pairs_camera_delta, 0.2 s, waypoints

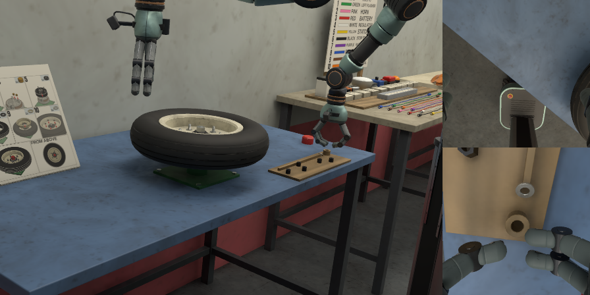R 361 -2 1965, -9 96 27, -88 -20 43, 16, tips 0 -17 129, 12 16 131, -12 16 131. L -157 -136 1221, -9 96 27, -1 -27 96, 126, tips 0 75 145, 12 -74 147, -12 -74 147. Base. Camera 528, 9 -96 -27

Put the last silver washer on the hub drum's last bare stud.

R: position x=-5 y=+1 z=-5 rotation rx=+1.9 ry=-20.9 rz=-5.9 grip=+1 thumb thumb_x=+0 thumb_y=+0 thumb_z=+0 index index_x=+0 index_y=+0 index_z=+0 middle middle_x=+0 middle_y=+0 middle_z=+0 | L: position x=+0 y=+0 z=+0 rotation rx=-0.1 ry=+0.0 rz=+0.0 | base forward=+0 left=+0 turn_left=+0.0
